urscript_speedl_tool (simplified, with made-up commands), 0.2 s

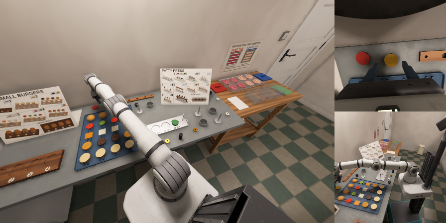R -527 630 703, -4 99 12, 94 0 34, 68. Base. Head -43 47. Camera 690, 0 73 68, 100 0 0

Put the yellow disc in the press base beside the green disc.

speedl(in_tool([-0.003, 0.010, 0.075, 0.00, 0.00, 0.00]), a=5)
rq_move(98)
set_base([0.000, 0.000, 0.00])
set_head([0.00, 0.00])
